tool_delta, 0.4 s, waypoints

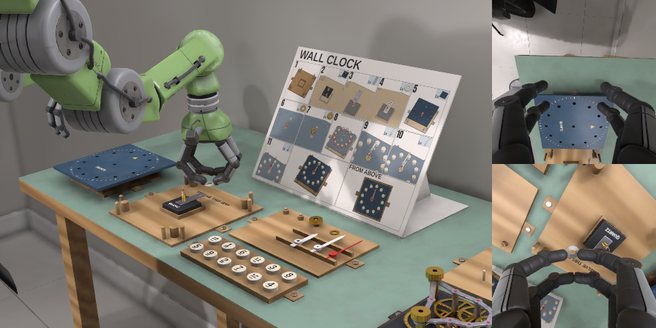R -98 531 1338, 2 100 5, -97 1 24, 12, tips 18 -16 131, 18 12 131, -18 6 129, -18 -7 128. L -414 493 1638, 0 100 0, 76 0 65, 80, tips 18 48 147, 18 -48 147, -18 -48 147, -18 47 147. Base. Camera 588, -2 35 94, 100 6 0

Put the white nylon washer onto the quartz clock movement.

R496553502499500500488t500506497i500491495m500497499r500503499 L500500500500500500501t500500500i500500500m500500500r500500500 B500500500
